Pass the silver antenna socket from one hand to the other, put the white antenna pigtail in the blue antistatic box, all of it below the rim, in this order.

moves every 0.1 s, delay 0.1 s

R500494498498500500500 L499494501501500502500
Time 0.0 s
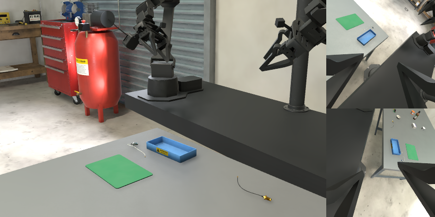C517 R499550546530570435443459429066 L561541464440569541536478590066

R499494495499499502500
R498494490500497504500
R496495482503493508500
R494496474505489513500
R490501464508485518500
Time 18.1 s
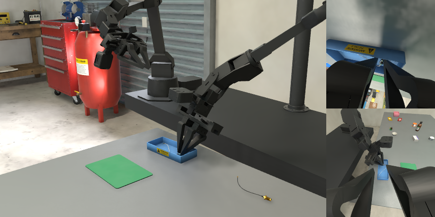C517 R488545494560556443443480420024 L511598465452584476554507416012

L516450501501500504518
L531449501501500502500
L540452503
L538459503
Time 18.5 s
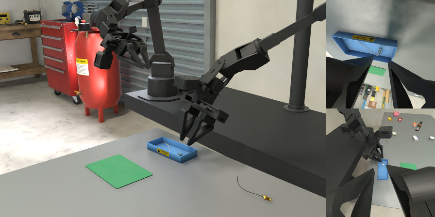C517 R488545494560556443443480420024 L517587464451584476554508416030

L529469501502500503500
L517479500
hold
hold
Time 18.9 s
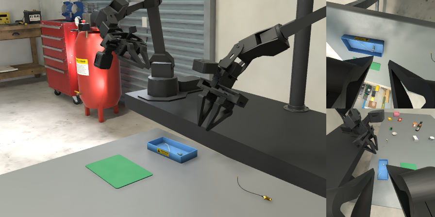C517 R488545494560556443443480420024 L526580464451584477554508416030

hold
hold
hold
hold
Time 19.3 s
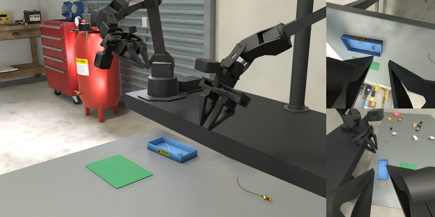C517 R488545494560556443443480420024 L526580464451584476554508417030

hold
hold
hold
hold
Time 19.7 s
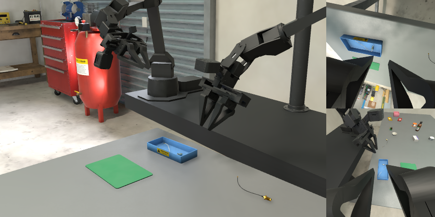C517 R488545494560556443443480420024 L526580464451584476554508417030

done
